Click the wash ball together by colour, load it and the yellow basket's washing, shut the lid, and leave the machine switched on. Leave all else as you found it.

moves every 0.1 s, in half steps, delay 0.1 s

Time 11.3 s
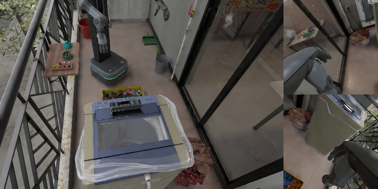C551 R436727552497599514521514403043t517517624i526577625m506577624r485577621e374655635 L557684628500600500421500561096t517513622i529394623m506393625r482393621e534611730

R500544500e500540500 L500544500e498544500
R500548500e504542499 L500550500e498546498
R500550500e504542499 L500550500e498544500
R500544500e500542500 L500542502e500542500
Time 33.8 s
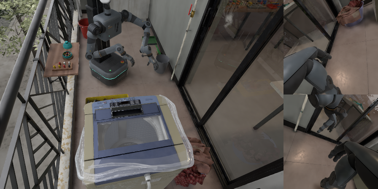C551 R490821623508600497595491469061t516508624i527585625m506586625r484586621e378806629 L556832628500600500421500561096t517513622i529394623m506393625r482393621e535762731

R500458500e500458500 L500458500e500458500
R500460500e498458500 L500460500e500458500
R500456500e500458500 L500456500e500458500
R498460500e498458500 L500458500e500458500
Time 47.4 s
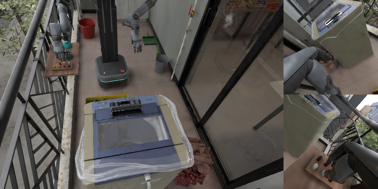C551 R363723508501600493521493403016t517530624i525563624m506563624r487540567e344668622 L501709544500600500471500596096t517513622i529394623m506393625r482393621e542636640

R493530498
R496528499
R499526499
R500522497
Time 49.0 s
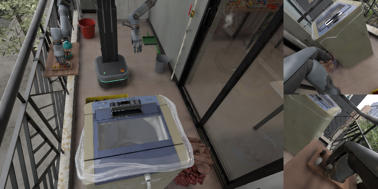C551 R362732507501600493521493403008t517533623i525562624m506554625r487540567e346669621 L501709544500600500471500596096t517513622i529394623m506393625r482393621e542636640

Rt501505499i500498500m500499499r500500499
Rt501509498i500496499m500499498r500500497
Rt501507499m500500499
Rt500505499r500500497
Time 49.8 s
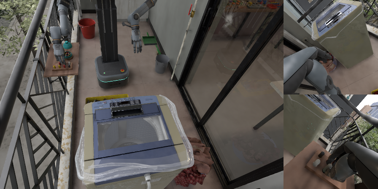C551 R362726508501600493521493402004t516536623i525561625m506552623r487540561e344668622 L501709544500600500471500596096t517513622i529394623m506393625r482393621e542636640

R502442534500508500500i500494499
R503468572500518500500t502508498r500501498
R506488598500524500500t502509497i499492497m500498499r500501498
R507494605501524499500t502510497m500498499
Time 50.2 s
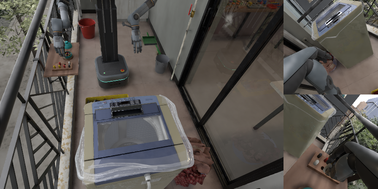C551 R362717521500600493509493401003t517537623i525561625m506551623r487541558e342672636 L501709544500600500471500596096t517513622i529394623m506393625r482393621e542636640

R506500595501522499500t502511496m500497499r500501499
R503510575500518500500i499491497r500501499
R502522548500514500500
R501536521r500501499
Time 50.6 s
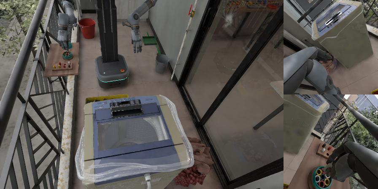C551 R363719537500600492496492400001t516537623i525561625m506549622r487542557e345675653 L501709544500600500471500596096t517513622i529394623m506393625r482393621e542636640

R501534507
R500516500
R500504500m500501500
hold
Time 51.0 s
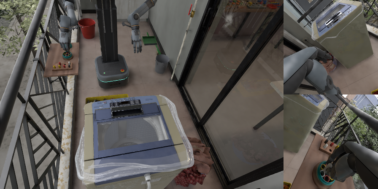C551 R363723538500600493495493400001t516537623i525561625m506549622r486543556e346676654 L500709544500600500471500596096t517513622i529394623m506393625r482393621e542636640

R501500501
hold
hold
R501504504
R500508508
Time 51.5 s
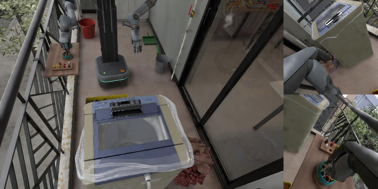C551 R363723538500600493495493400001t516538623i525561625m506550622r486543556e346676654 L501709544500600500471500596096t517513622i529394623m506393625r482393621e542636640

R500510508
R501512504
R501514501
R500514500
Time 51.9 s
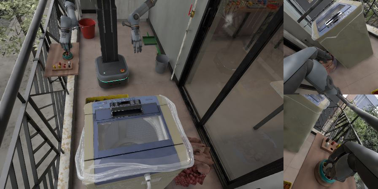C551 R363726540500600493495493400001t516538623i525561625m506550622r486543556e347676655 L501709544500600500471500596096t517513622i529394623m506393625r482393621e542636640

hold
hold
hold
hold
Rt503508498i499492498m500500501
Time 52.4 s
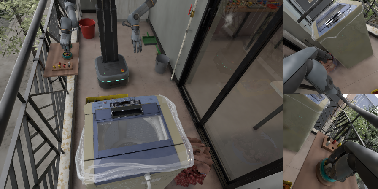C551 R363727540500600493495493400001t516538623i525561625m506550622r486543556e347676655 L501709544500600500471500596096t517513622i529394623m506393625r482393621e542636640

Rt501503499i500497499m500500501
Rt500499500i500501500m500501500
Rt500499500i500501500
Rt500498500i500502500m500503500
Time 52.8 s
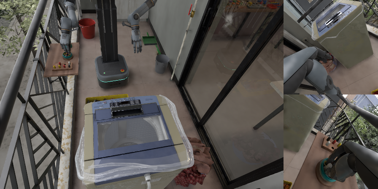C551 R363727540500600493495493400003t516536623i525563625m506550623r486543556e347676655 L501709544500600500471500596096t517513622i529394623m506393625r482393621e542636640

Rt500498500i500502500m500504500
Rt500497500i500503500m500505500
Rm500506501r500499502
Rt500497500i500500499m500508501r500499505
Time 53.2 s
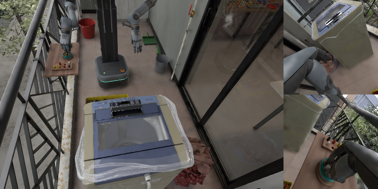C551 R363727540500600493495493400009t516534623i525565625m506554622r486543556e347676655 L501709544500600500471500596096t517513622i529394623m506393625r482393621e542636640

Ri500497500m500507502r500499505
Rr500499505
Rt501499501m500503501r500499505
R500494500t501499501r500499505
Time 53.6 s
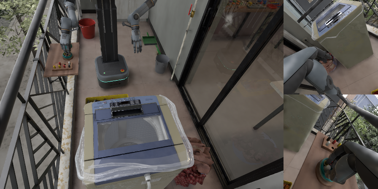C551 R363727540500600493495493400014t516531623i525564625m506562624r487541562e347676655 L501709544500600500471500596096t517513622i529394623m506393625r482393621e542636640

R501478496
R503464486
R512470455r500500501
R521486424
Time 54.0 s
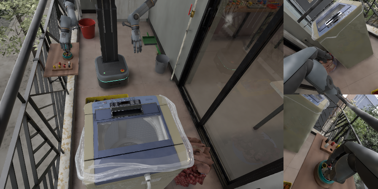C551 R364722537500600492495492400016t517530624i525563625m506563624r487540566e347676650 L500709544500600500471500596096t517513622i529394623m506393625r482393621e542636640

R527496404
R527498396
R527498396
R527500401
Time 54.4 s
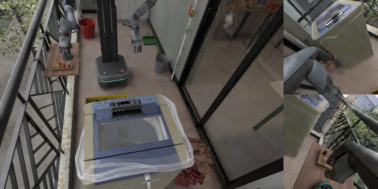C551 R369722519500600493495493400016t517530624i525563625m506563624r487540567e351676634 L501709544500600500471500596096t517513622i529394623m506393625r482393621e542636640

R521510427
R512522458
R505518482
hold
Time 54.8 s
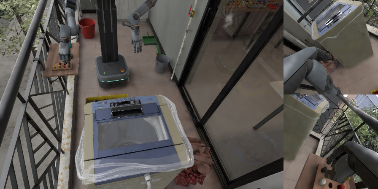C551 R373725502500600493495493400016t517530624i525563625m506563624r487540567e359673617 L501709544500600500471500596096t517513622i529394623m506393625r482393621e542636640

hold
hold
R499512501
R497522500
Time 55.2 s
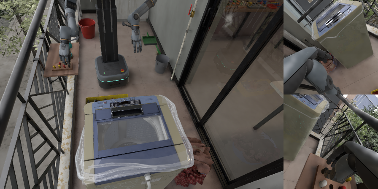C551 R373725502500600493495493400016t517530624i525563625m506563624r487540567e359673618 L501709544500600500471500596096t517513622i529394623m506393625r482393621e542636640

R497526500
R499522499
R500514500
hold
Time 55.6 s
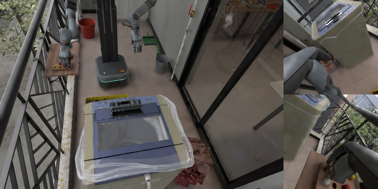C551 R373730502500600493495493400016t517530624i525563625m506563624r487540567e360673617 L501709544500600500471500596096t517513622i529394623m506393625r482393621e542636640

hold
hold
Rt500506500i499494500m500495500
hold
Rt500506500i499493500m500495500
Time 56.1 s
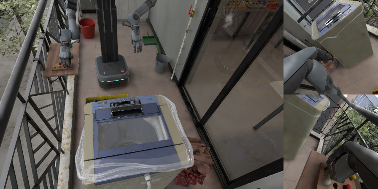C551 R373730502500600493495493400009t517534624i525559625m506560625r487540567e360673617 L501709544500600500471500596096t517513622i529394623m506393625r482393621e542636640

Rt500504500i499494500m500495500
Rt500504499i500496499m500499500
Rt501509497i500495498m500497498r500500498
Rt501514495i499493497m500495497r500500497
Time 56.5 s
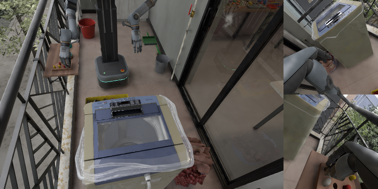C551 R373730502500600493495493400006t517535624i524557626m506558625r487540567e360673617 L501709544500600500471500596096t517513622i529394623m506393625r482393621e542636640

Rt502515495i499493497
Rt502515495i499491497m500493497r500500497
Rr500500497
R500490500
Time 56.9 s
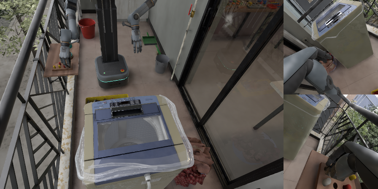C551 R373730502500600493495493400004t517537624i524557625m506558624r487540563e360673617 L501709544500600500471500596096t517513622i529394623m506393625r482393621e542636640

R500472500r500500497
R499454501e482494501
R499438504
R493442524r500501497
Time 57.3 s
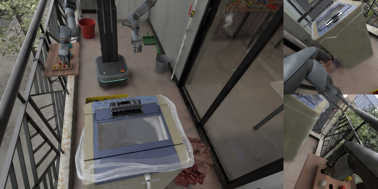C551 R373723502500600493495493400004t517536624i524557625m506558624r487540560e358672618 L501709544500600500471500596096t517513622i529394623m506393625r482393621e542636640

R479464556
R469484583
R465490590501498501500
R466494591r500501499
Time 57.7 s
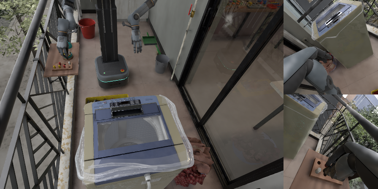C551 R367715518499600493496493400004t517536624i524557625m506558624r487541557e349675633 L500709544500600500471500596096t517513622i529394623m506393625r482393621e542636640

R465498590501498499500
R471504579
R476510562
R487522538
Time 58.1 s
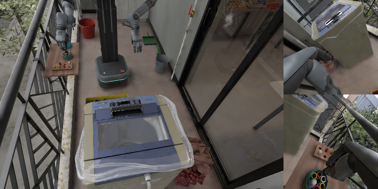C551 R361715533500600493496493400004t517536624i524557625m506558624r486542556e344674647 L500709544500600500471500596096t517513622i529394623m506393625r482393621e542636640

R494534517
R499532504
hold
hold
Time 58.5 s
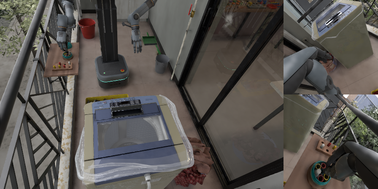C551 R359721537500600493496493400004t517536624i524557625m506558624r486542556e344675653 L501709544500600500471500596096t517513622i529394623m506393625r482393621e542636640

R500500500
hold
R501502499
R506506497
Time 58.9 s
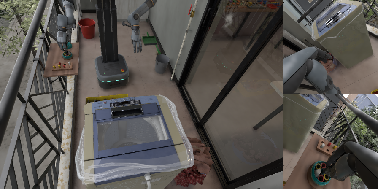C551 R360722537500600493496493400004t517536624i524557625m506558624r486542556e344675652 L501709544500600500471500596096t517513622i529394623m506393625r482393621e542636640

R506510497
R503512500
R500512500
R500512500
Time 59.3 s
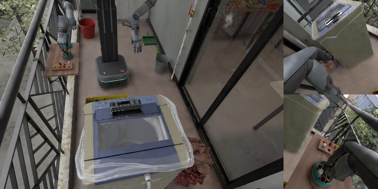C551 R360724536500600493496493400004t517536624i524557625m506558624r486542556e345675652 L501709544500600500471500596096t517513622i529394623m506393625r482393621e542636640

R500508500
R500504500
hold
hold
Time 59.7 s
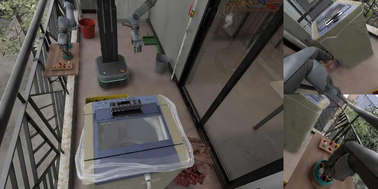C551 R360726536500600493496493400004t517536624i524557625m506558624r486542556e346675652 L501709544500600500471500596096t517513622i529394623m506393625r482393621e542636640

hold
Rt501507498i500496499m500497499
Rt499500500i500499500m500499500
Rt500499500i500501500m500501500
Rt500499500i500501500m500502500
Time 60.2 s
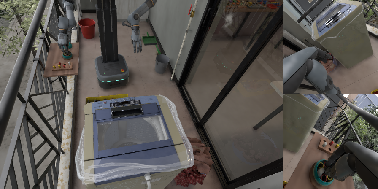C551 R360725536500600493496493400006t516535624i524557626m506559625r486542556e346675652 L501709544500600500471500596096t517513622i529394623m506393625r482393621e542636640

Rt500499500i500503500m500503500
Rt500498500i500503500m500503500
Rt500495499i501507499m500505499r500499504
Rt501496499i500505499m500503499r500498506
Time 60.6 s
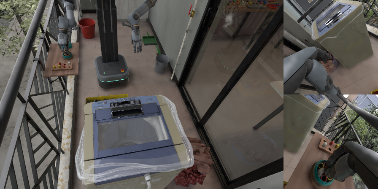C551 R360725536500600493496493400011t516533624i525560626m506562625r486542556e346675652 L501709544500600500471500596096t517513622i529394623m506393625r482393621e542636640

Rm500501500r500498507
Ri500501500r500499506
Ri500499500r500500504
Rr500500503
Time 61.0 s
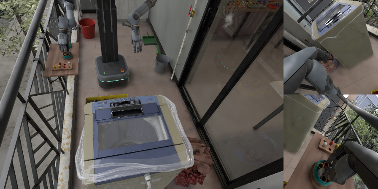C551 R360725536500600493496493400017t517530623i525564625m506564625r487540564e346675652 L501709544500600500471500596096t517513622i529394623m506393625r482393621e542636640

R500488500
R501472499
R506468486
R516480462
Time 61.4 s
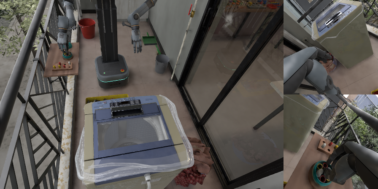C551 R360722536500600493496493400017t517530623i525563625m506563625r487540566e345675651 L501709544500600500471500596096t517513622i529394623m506393625r482393621e542636640

R526494441
R532502427500502500500
R535504421
R535504421
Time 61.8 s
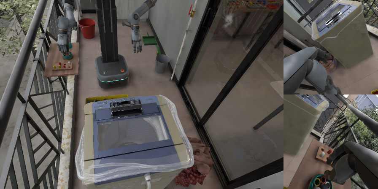C551 R366720522500600493495493400017t517530623i525563625m506563625r487540566e350676635 L500709544500600500471500596096t517513622i529394623m506393625r482393621e542636640

R526510438
R516520465
R507522487
hold
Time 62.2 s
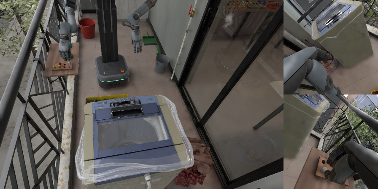C551 R371724511500600494496494400017t517530623i525563625m506563625r487540566e355675626 L501709544500600500471500596096t517513622i529394623m506393625r482393621e542636640

R500502500
hold
hold
R499510499
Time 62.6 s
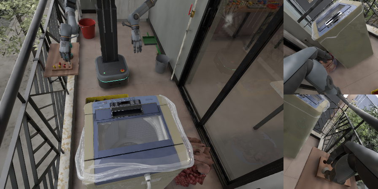C551 R371725511500600493496493400017t517530623i525563625m506563625r487540566e355675626 L501709544500600500471500596096t517513622i529394623m506393625r482393621e542636640

R499520499
R497524497
R497520497
R497512500
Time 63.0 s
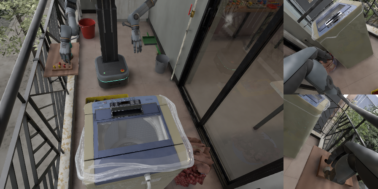C551 R371729510500600493495493400017t517530623i525563625m506563625r487540566e356675626 L501709544500600500471500596096t517513622i529394623m506393625r482393621e542636640

R500504500
hold
hold
Rt500501501i500497500m500497500
Rt500503501i500495500m500495500
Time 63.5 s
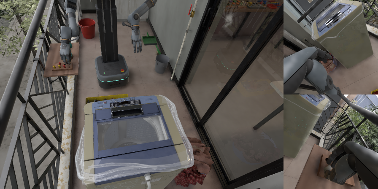C551 R371730510500600493496493400017t517530623i525563625m506563625r487540566e357675625 L501709544500600500471500596096t517513622i529394623m506393625r482393621e542636640

Rt500504500m500495500
Rt500506500i500495500m500495500
Rt500506500i500495500m500495500
Rt500501500i499494500m500495500
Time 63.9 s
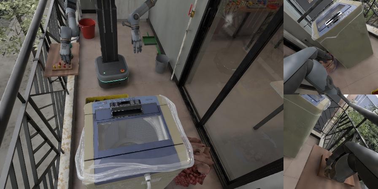C551 R371730510500600493496493400007t517534624i524558625m506557625r487540566e357675625 L501709544500600500471500596096t517513622i529394623m506393625r482393621e542636640

Rt500503499i500498499m500498499
Rt501508497i500496498m500497498r500500499
R499502501t501515495i500495497m500496497r500500497
Rt501515495m500495497
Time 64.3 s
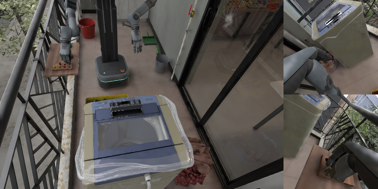C551 R371730510500600493496493400005t517535624i524557625m506556625r487540565e357675626 L501709544500600500471500596096t517513622i529394623m506393625r482393621e542636640

Ri499493497m500494497r500500497
Rr500500497
R500496500r500500497
R500482500r500500497
